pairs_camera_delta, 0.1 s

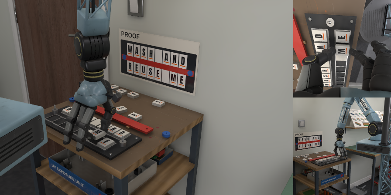R -160 105 938, -2 92 39, -63 30 -72, 38, tips 0 -31 175, 30 94 176, 0 30 178, -30 95 177. Base. Camera 524, 2 -92 -40

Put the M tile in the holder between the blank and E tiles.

position x=+0 y=+4 z=+2 rotation rx=+0.0 ry=+0.1 rz=+0.1 grip=-15 thumb thumb_x=+0 thumb_y=+14 thumb_z=-4 index index_x=+0 index_y=+0 index_z=+0 middle middle_x=+0 middle_y=-21 middle_z=-6 ring ring_x=+0 ring_y=+0 ring_z=+0 | base forward=+0 left=+0 turn_left=+0.0
